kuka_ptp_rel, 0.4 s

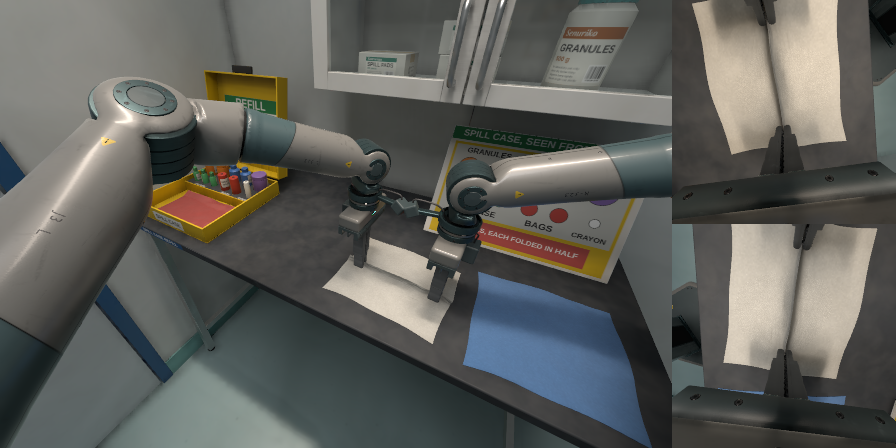R joints 114 45 -118 121 -81 73 15, 514 -231 13, 0 0 -100, 82 -58 0, 2. L joints 108 1 -115 79 -67 70 126, 621 -81 13, 1 0 -100, -82 58 -1, 2. Torso joints 537. Base. Head -2 36. Camera 141 -4 478, 81 -3 -59, -4 -100 0

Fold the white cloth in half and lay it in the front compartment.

R: PTP_REL {A1 0.99, A2 0.17, A3 0.66, A4 0.13, A5 1.14, A6 0.93, A7 -0.19}
R: GRIP(0.1)
L: PTP_REL {A1 0.92, A2 0.21, A3 0.56, A4 0.17, A5 0.60, A6 0.75, A7 -0.08}
L: GRIP(1.7)
